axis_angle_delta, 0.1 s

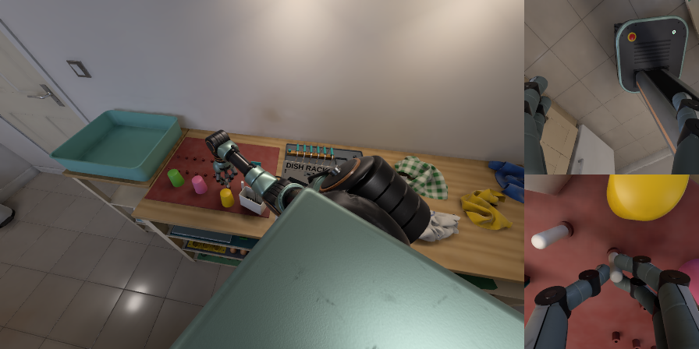R 550 -348 929, 0 0 -100, 48 88 0, 2, tips 0 -9 145, 12 11 146, -12 9 146. L 146 259 867, -5 -4 -100, -15 -99 4, 126, tips 0 75 145, 12 -74 147, -12 -74 147. Base. Head -50 51. Camera 101 -59 1602, 40 -48 -78, -77 -64 0

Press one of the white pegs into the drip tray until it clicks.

right position: 0.0 0.0 0.2; gripper: 0.0; thumb: 0.0 0.8 -0.4; index: 0.0 -0.6 -0.2; middle: 0.0 -0.6 -0.2
left position: 0.0 0.0 0.0; rotation: 0.63 -0.77 -0.10 0.1
base: 0.0 0.0 0.0
head: 0.1 0.0
